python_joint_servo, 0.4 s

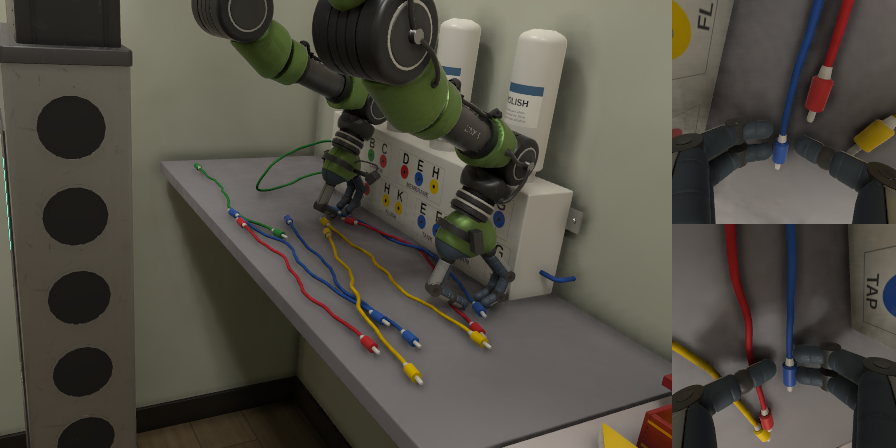R joints -17 9 59 9 -95 32, 435 -124 3, 18 -16 -97, 95 -21 21, 15, tips 0 -16 128, 12 17 130, -12 17 131. L joints 11 7 61 1 -97 16, 431 308 3, 14 19 -97, -90 -38 -21, 18, tips 0 18 128, 12 -18 131, -12 -18 131. Torso joints 822. Base. Camera -191 -803 436, 46 82 -34, 89 -46 9
right.servo_j([-0.300, 0.158, 1.024, 0.154, -1.653, 0.551])
right.gripper.move(0.015)
right.move_thumb(0.000, -0.016, 0.128)
right.move_index(0.012, 0.017, 0.130)
right.move_middle(-0.012, 0.017, 0.131)
left.servo_j([0.184, 0.127, 1.065, 0.009, -1.693, 0.272])
left.gripper.move(0.018)
left.move_thumb(0.000, 0.018, 0.128)
left.move_index(0.012, -0.018, 0.131)
left.move_middle(-0.012, -0.018, 0.131)
torso.move(0.822)
base.move(0.000, 0.000, 0.000)

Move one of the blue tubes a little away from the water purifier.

right.servo_j([-0.299, 0.157, 1.018, 0.155, -1.649, 0.550])
right.gripper.move(0.008)
right.move_thumb(0.000, -0.011, 0.130)
right.move_index(0.012, 0.010, 0.131)
right.move_middle(-0.012, 0.016, 0.131)
left.servo_j([0.184, 0.132, 1.052, 0.009, -1.683, 0.273])
left.gripper.move(0.009)
left.move_thumb(0.000, 0.013, 0.130)
left.move_index(0.012, -0.012, 0.131)
left.move_middle(-0.012, -0.011, 0.131)
